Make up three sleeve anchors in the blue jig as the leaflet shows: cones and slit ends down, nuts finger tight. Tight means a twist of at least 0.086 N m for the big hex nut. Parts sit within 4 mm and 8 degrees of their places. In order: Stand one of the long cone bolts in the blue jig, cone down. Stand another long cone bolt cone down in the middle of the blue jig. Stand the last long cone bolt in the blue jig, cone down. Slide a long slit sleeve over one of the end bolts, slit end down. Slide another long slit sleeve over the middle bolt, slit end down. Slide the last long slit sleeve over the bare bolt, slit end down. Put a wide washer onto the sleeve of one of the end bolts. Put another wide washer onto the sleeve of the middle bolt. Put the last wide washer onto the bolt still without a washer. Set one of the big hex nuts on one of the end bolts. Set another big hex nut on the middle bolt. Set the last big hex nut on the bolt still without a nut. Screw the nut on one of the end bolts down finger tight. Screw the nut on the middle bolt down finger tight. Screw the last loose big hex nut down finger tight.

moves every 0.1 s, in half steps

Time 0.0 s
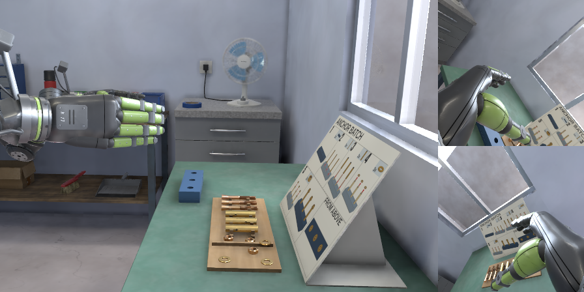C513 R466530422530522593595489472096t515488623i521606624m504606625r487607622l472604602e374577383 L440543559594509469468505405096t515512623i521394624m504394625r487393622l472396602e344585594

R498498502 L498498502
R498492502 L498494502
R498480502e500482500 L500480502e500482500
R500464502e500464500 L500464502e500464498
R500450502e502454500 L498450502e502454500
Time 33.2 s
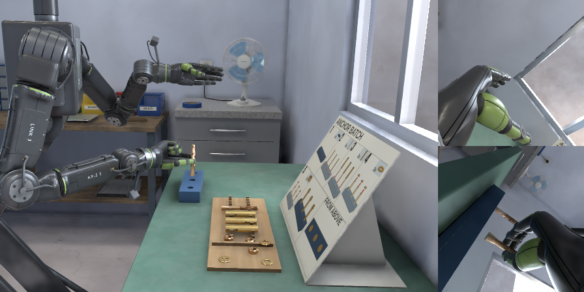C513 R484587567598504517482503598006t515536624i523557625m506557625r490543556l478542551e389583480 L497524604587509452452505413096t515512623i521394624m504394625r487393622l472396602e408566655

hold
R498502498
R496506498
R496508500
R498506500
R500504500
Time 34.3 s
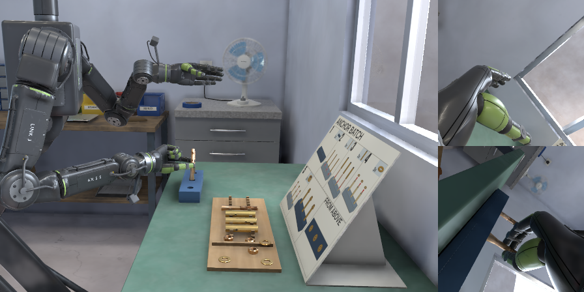C513 R484590567598504517482503598006t515536624i523557625m506557625r490543556l478542551e389583480 L497524604587509452452505413096t515512623i521394624m504394625r487393622l472396602e408566655

R498504498
hold
Rt501520493m500491496
hold
hold
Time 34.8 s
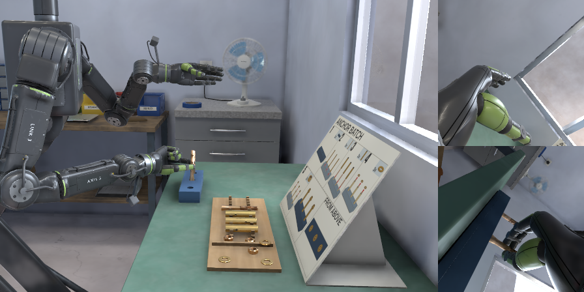C513 R484591567598504517482503598006t515536624i523557625m507557625r490543556l478542551e389583479 L497524604587509452452505413096t515512623i521394624m504394625r487393622l472396602e408566655

R498506500
R498516500
R498520500
R498520498
R500512498
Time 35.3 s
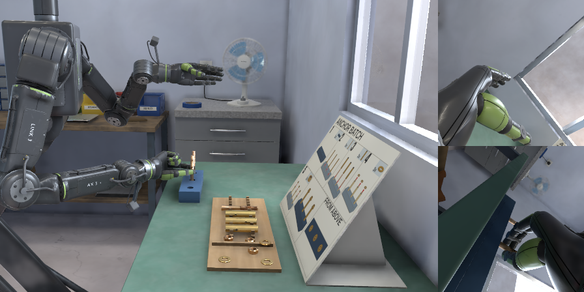C513 R484596567598504517482503598006t515536624i523557625m507557625r490543556l478542551e389583480 L497524604587509452452505413096t515512623i521394624m504394625r487393622l472396602e408566655

hold
hold
hold
Rt500510497i499495499m499495498
Rt500501500i500499500m500499500
Rt500498500i500502500m500502500
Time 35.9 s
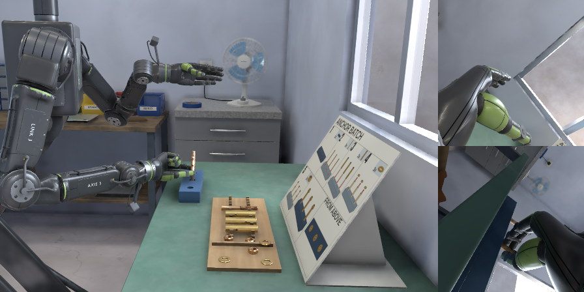C513 R484596567598504517482503598008t515535625i523558626m507558626r490543556l478542551e389583479 L497524604587509452452505413096t515512623i521394624m504394625r487393622l472396602e408566655

Rt500496500i500504500m500504500
Rt500494499i500507499m500508499r500499502l500499501
R498498500t500494500i500506500r500497503l501497503
Rt500497500i500503500m500504500r500498506l501498505
Rr500499504
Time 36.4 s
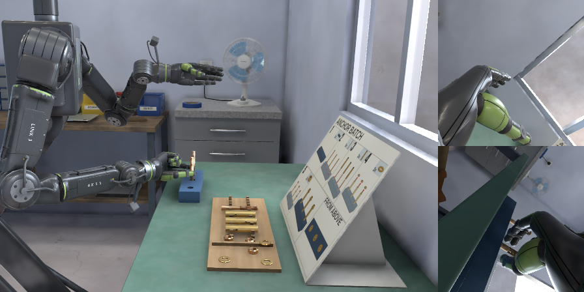C513 R484596567598504517482503598022t515528624i523565625m507566625r490540561l479539555e389583479 L497524604587509452452505413096t515512623i521394624m504394625r487393622l472396602e408566655

Rr500500503l500500502
Rr500500502l500500503
R490494498r500500502
R472488495r500500502
R464476493r500500502l500500502
